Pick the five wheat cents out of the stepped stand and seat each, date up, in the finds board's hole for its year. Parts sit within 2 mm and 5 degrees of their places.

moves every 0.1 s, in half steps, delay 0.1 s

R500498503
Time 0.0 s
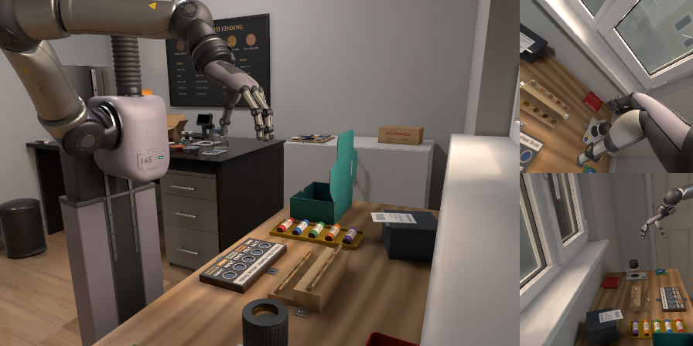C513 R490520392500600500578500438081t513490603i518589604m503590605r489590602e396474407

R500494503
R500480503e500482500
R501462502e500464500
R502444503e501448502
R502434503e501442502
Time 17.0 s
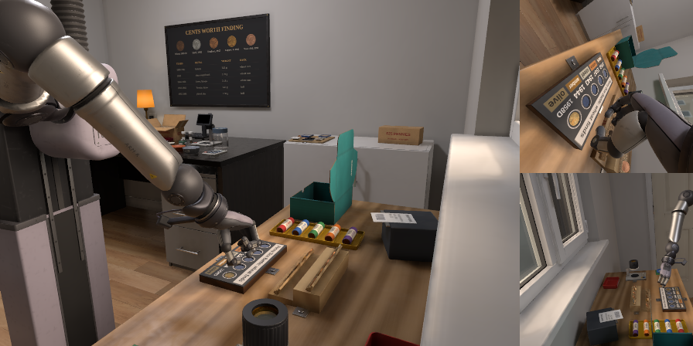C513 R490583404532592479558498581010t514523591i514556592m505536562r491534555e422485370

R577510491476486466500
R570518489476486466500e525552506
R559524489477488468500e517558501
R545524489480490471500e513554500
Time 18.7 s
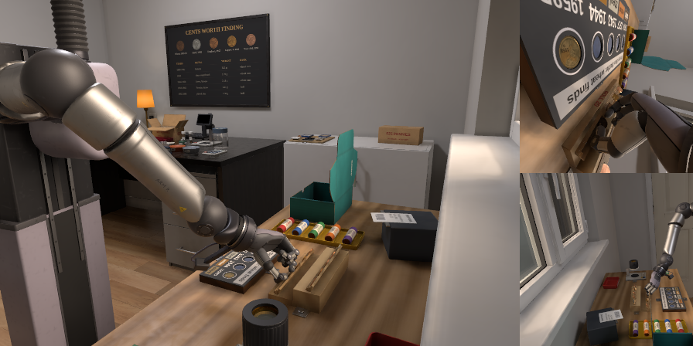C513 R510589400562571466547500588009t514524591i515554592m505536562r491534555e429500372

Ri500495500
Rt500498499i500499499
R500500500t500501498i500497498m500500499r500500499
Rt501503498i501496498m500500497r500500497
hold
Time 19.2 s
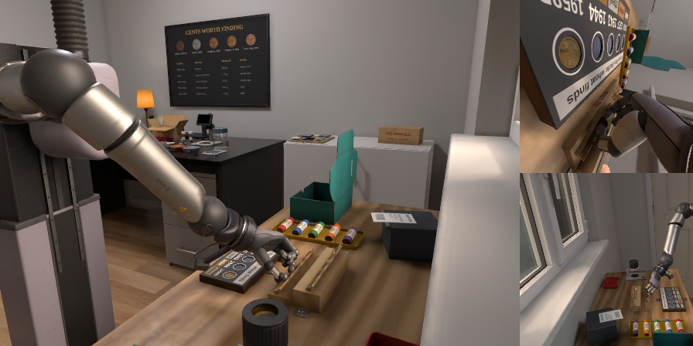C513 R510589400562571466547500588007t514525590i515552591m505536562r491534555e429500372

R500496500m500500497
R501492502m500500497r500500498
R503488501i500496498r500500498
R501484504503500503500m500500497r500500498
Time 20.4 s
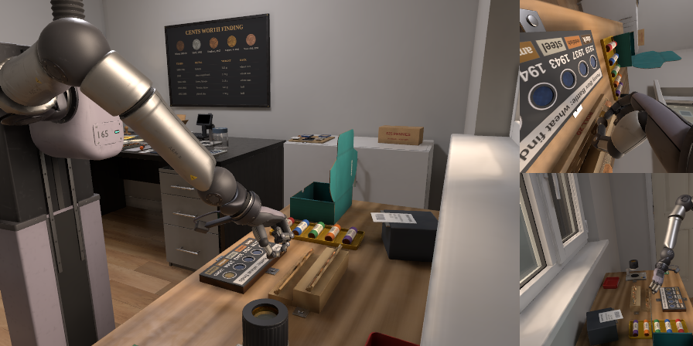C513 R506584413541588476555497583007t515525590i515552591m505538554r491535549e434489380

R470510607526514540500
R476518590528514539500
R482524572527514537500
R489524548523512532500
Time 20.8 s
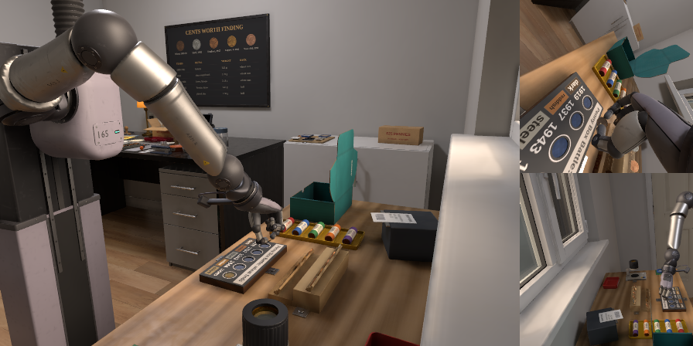C513 R501585430518598488562498578007t515525590i515552591m505538554r491535549e440486389

R492522528519510525500
R496514514512508517500
R498508507508504510500
hold
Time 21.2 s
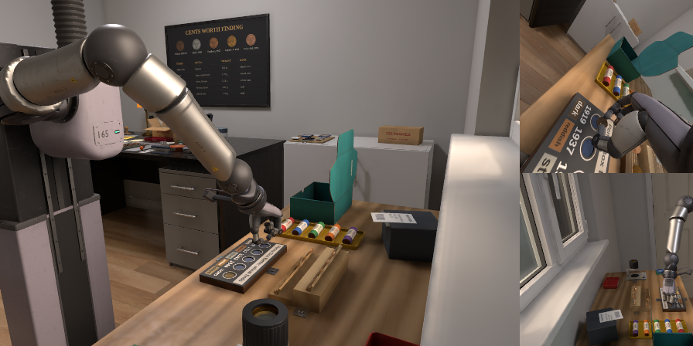C513 R499589436501600499567500574007t515525590i515552591m505538554r491535549e442491391

hold
hold
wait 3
R500504500
R501508502
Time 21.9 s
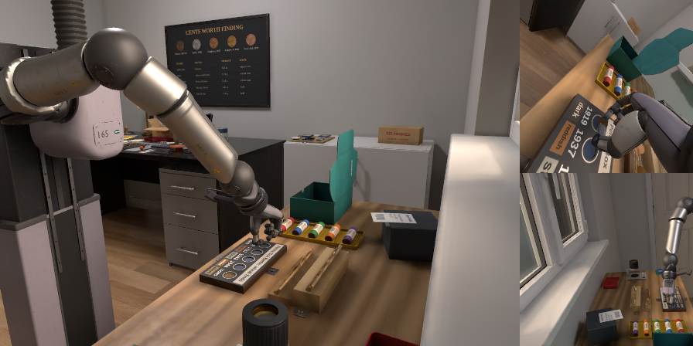C513 R499590437500600500568500574007t515525590i515552591m505538554r491535549e442491391

R501510502
hold
R497504505
R496502506499500498500
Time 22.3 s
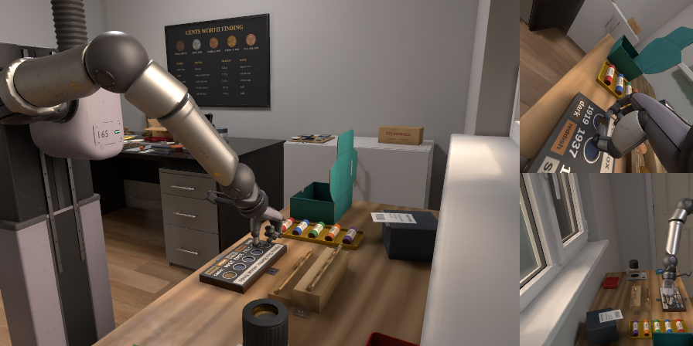C513 R499591437500600500568500574007t515525590i515552591m505538554r491535549e443493391

hold
hold
hold
hold
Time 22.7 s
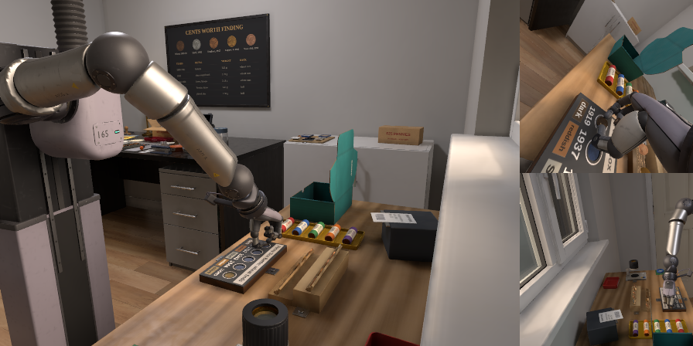C513 R499591437501600500568499574007t515525590i515552591m505538554r491535549e443493391

Rt500502499i500498499
Rt501500500i500499500
Rt500498500i500502500
hold
Ri500503500m500500501r500500501
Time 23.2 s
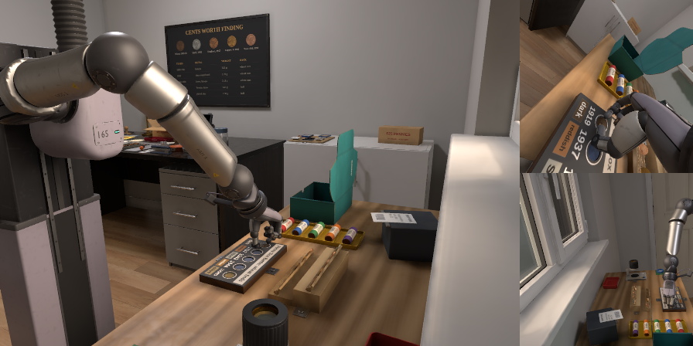C513 R499591437501600500568499574008t515524590i515553591m505538554r491535549e443493391

Rm500499504r500499503
R499496503m500500505r500499504
R499492503m500500505r500499504
R498486501497498497500m500500504r500500503
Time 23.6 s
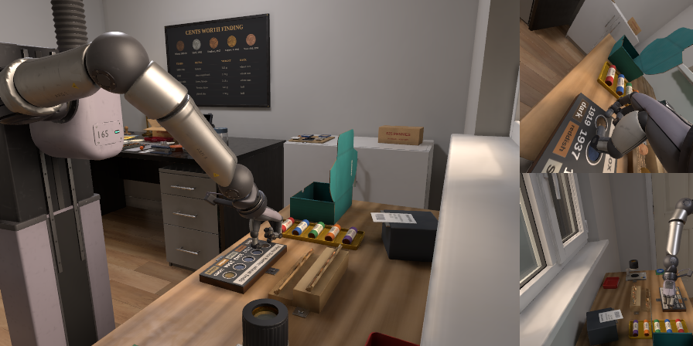C513 R498591437501600500568499574010t515523590i515555592m505537559r491534553e443492391

R502480499493496492500r500500502
R511472494485494482500m500500502
R525462487480490473500m500500501r500500501
R544458479476488466500
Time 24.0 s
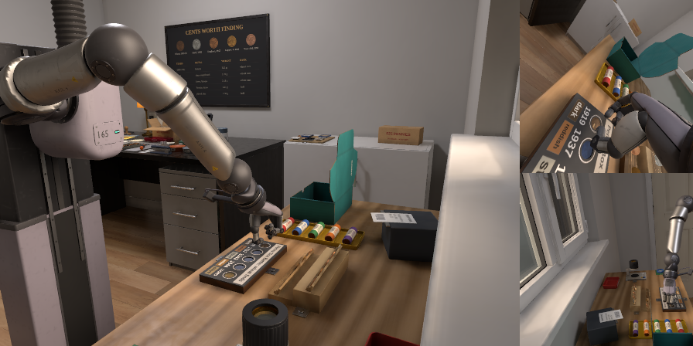C513 R499588437506600496566499575010t515523590i515555592m505537562r491534555e442490392

R565456468473486463500
R583460457472486461500
R593468450470486460500
R599478448471486459500
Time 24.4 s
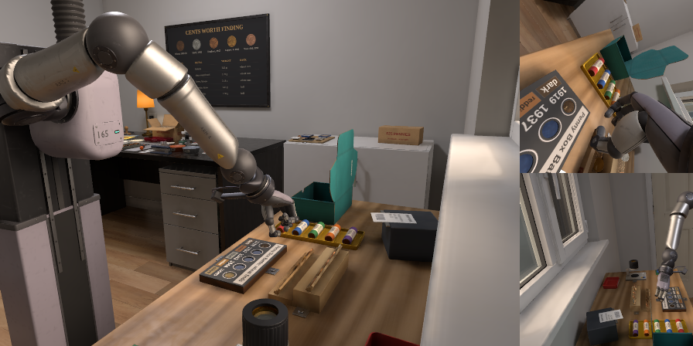C513 R511581431527595483560497580010t515523590i515555592m505537562r491534555e442485394

R598490446471486459500
R591500450472486461500
R580510456473488463500
R563516466477488468500
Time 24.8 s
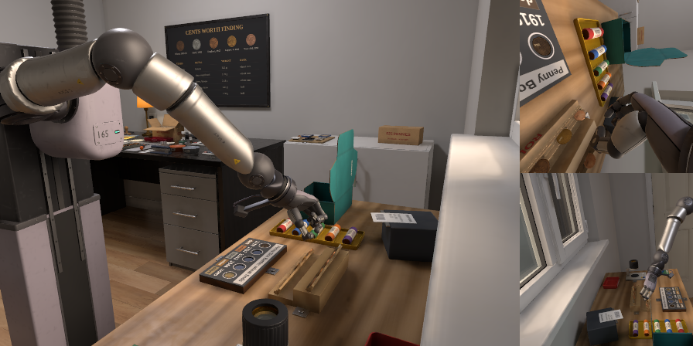C513 R527580422549583472552498585010t515523590i515555592m505537562r491534555e444491394

R545520477480490473500
R530518483485494482500
R520516489
R511510494
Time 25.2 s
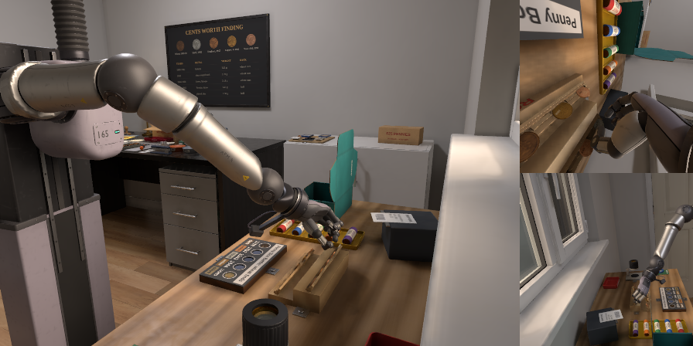C513 R535582417561572467548500588010t515523590i515555592m505537562r491534555e445500393

R506508498499500498500
R504504499
hold
hold
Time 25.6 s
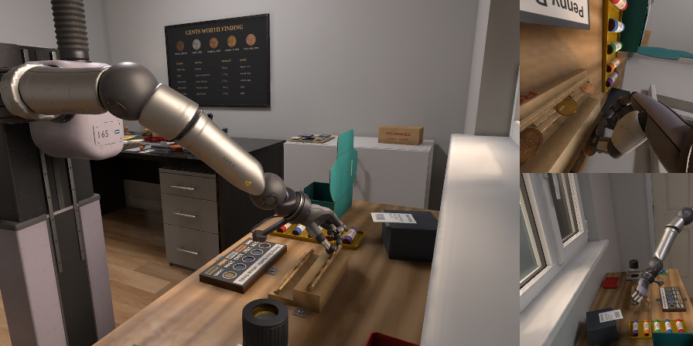C513 R536584417562571466548500588010t515523590i515555591m505537562r491534555e445503394

hold
Rt500504500i500496500
Rt500505500
Ri500495500
Rt500498500i500499500
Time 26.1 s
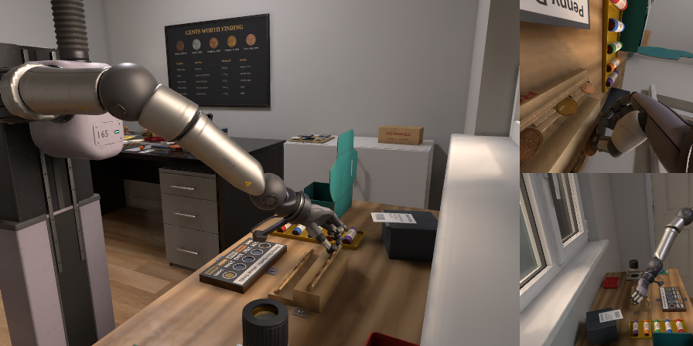C513 R536584417562571466548500588007t515526590i515553591m505537562r491534555e445504393

Rt500501499i500497499m500500499r500500499
Rt501503498i501496498m500500497r500500497
Rt500503499
R500498500t501504499m500500497
R500494500t500504499m500500497r500500498
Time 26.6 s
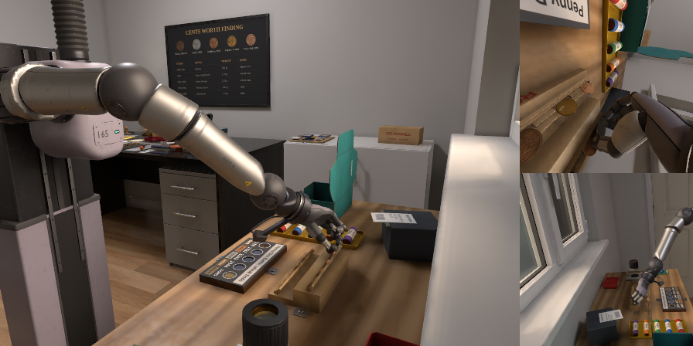C513 R536584417562571466548500588007t515525590i515552591m505537560r491534553e445504393

R502490499r500500498
R502486499
R496482501504502505500m500500498r500500498
R486480503508504510500m500500498r500501498
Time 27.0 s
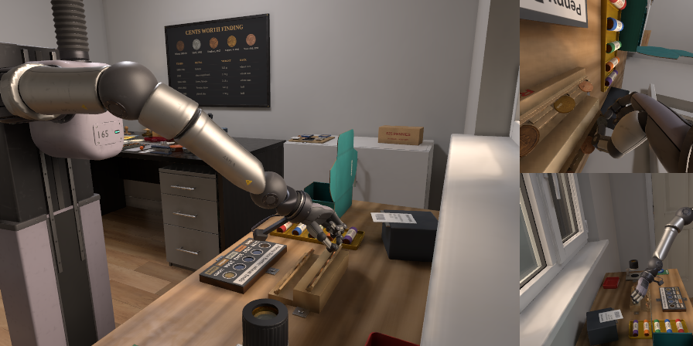C513 R537583416562571466548500588007t515525590i515552591m505537557r491534551e445503393

R468476504515506518500t500502499i500498499r500501499
R447476505519510525500m500500501
R422480507522512533500r500500501
R399486508524512534500
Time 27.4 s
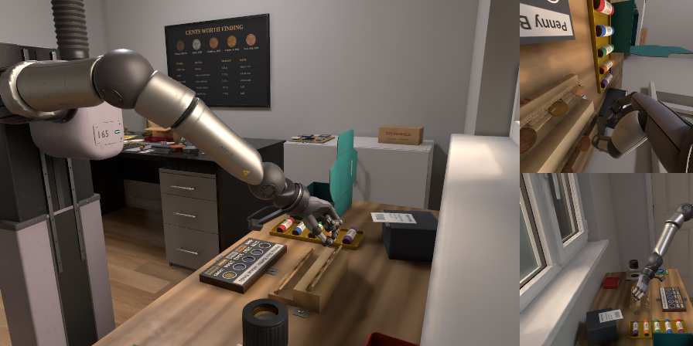C513 R533580417555578469551498586007t514525591i515552591m505537555r491535549e444498392

R387494510524512534500
R380500508524512534500
R380510508524512534500
R383516510525514536500t501503498i501497499
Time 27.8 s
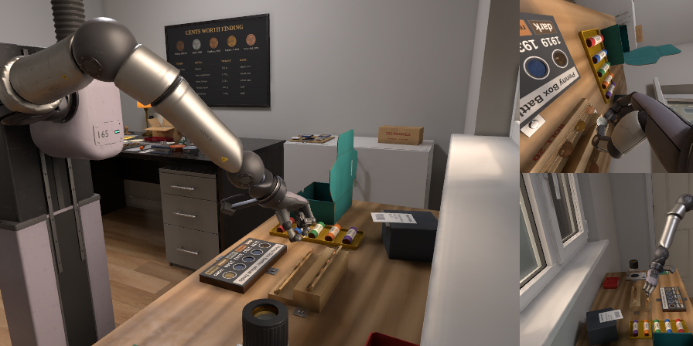C513 R516579418538590477557497582007t514525591i515552591m505537556r491535550e439487387

R393526508525514536500t501504498
R406532508525512536500t500503499i500498499
R428538505523512532500
R448540503521510531500
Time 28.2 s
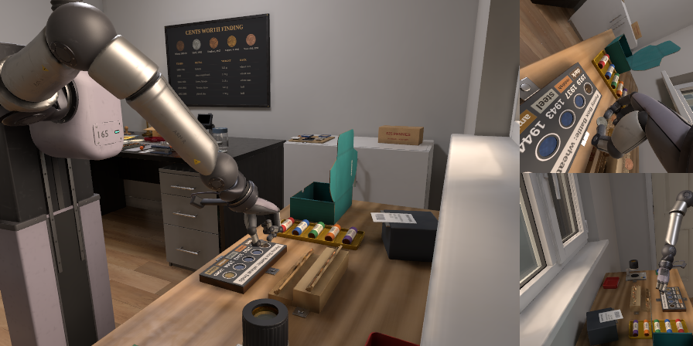C513 R497583420518598488563498577007t515525590i515552592m505537556r491535550e434485381

R469534502517510526500
R486522503513508519500
R494512502508504512500
hold
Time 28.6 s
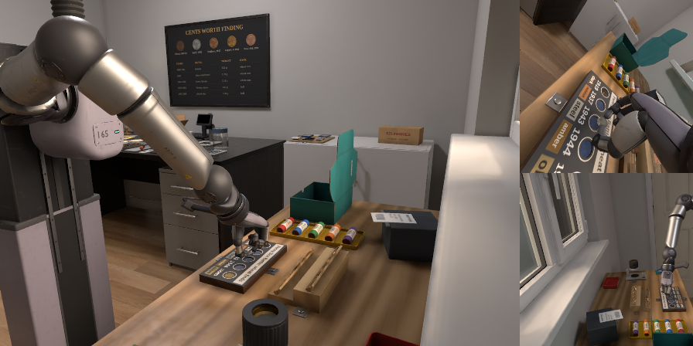C513 R490589420503600498568500574006t514525590i515552592m505537556r491535550e432490378

hold
hold
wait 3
R499504503497500497500
R499508503496498493500
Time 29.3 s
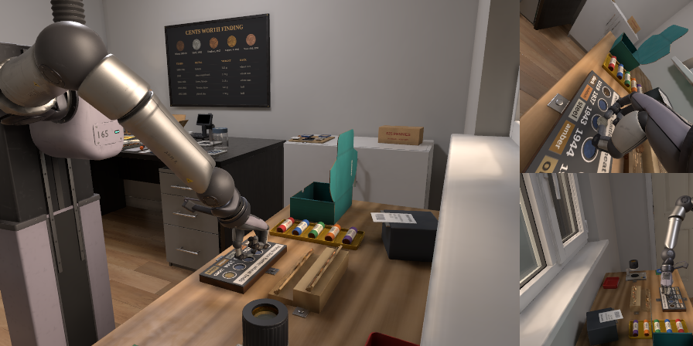C513 R490589420500600500568500573006t514525590i515552592m505537556r491535550e432491377

R499510504
R497508505
R497504505
R496502506
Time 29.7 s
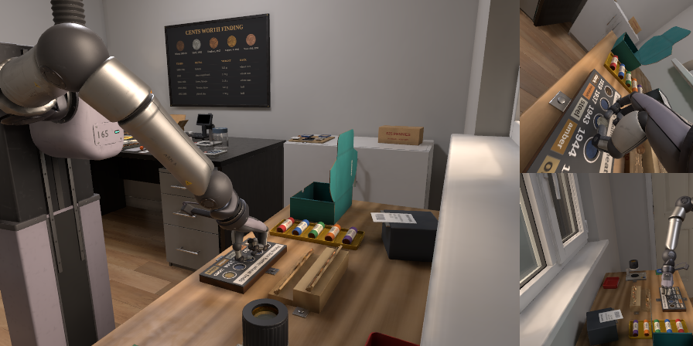C513 R490591420503600498567499574006t514525590i515552592m505537556r491535550e433492377

R495500504
hold
hold
R499498503
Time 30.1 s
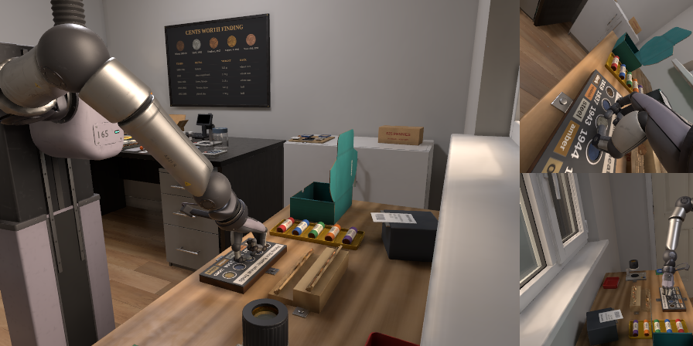C513 R490591421503600498567499574006t514525590i515552592m505537556r491535550e433492377

hold
hold
Rt500501500i500499500
Rt501500500i500499500
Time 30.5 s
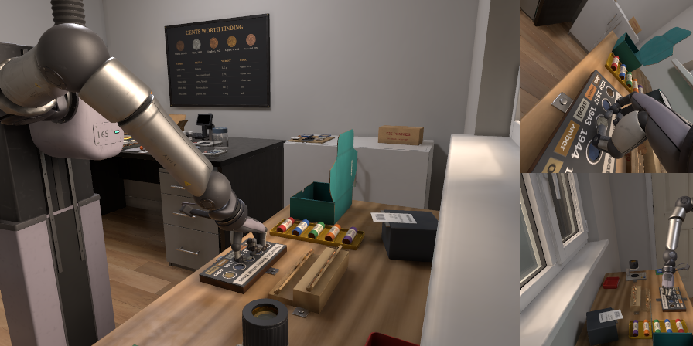C513 R490591421503600498567499574006t514526590i515552592m505537556r491535550e433492377

Rt500498500i500502500
hold
Ri500503500m500500501r500500501
Rm500500503r500499503
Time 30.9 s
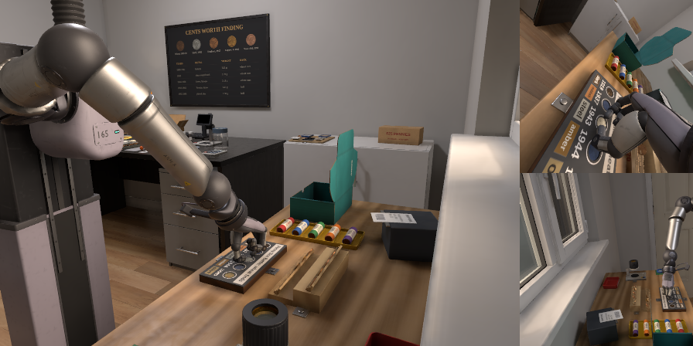C513 R489591421503600498567500574008t514524590i515553592m505537556r491535550e433492377

Rm500500504r500499504
R501494502m500500504
R500486500497500497500m500500503r500500502
R502478499493498492500r500500502
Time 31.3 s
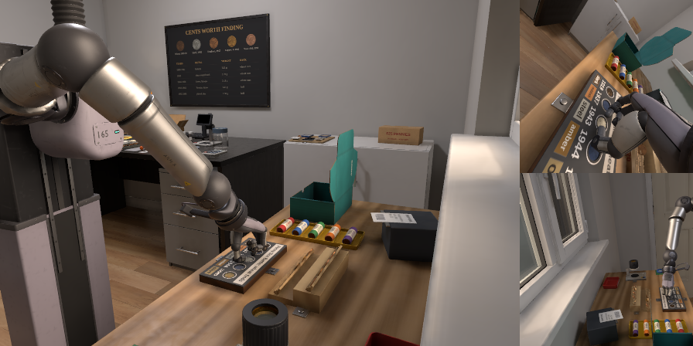C513 R490591421503600498567499574010t514524590i515555592m505537560r491534554e433492377

R508470493486494484500
R519462481480490473500
R539458464476488466500
R556456447473486463500
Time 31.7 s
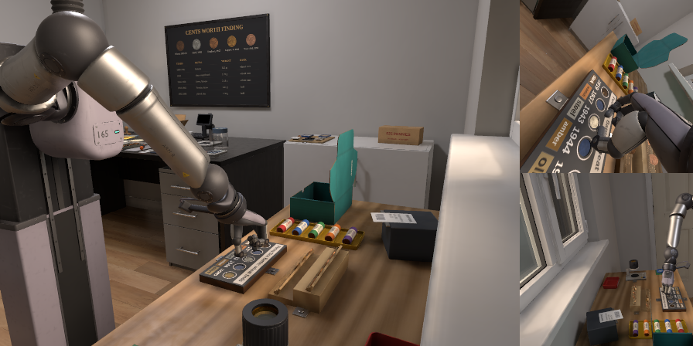C513 R491587419511599492565499576010t514524590i515555592m505537562r491534556e432487378

R571462434473486463500
R581468426473486463500
R584478423473486463500
R586490423472486461500
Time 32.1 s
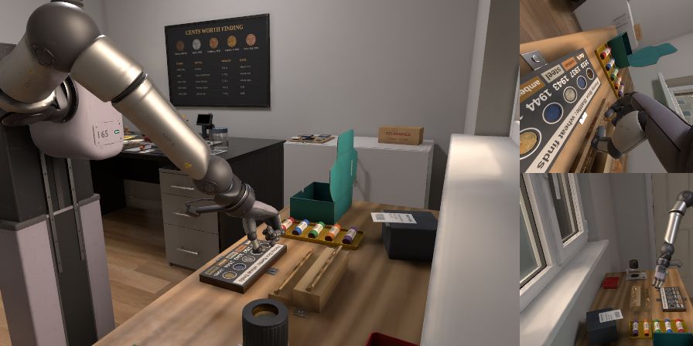C513 R504580408534592479558497581010t514524590i515555592m505537562r491534556e430487376

R580500429473486463500
R571510440473486465500
R556516454477488468500
R542520467481492475500
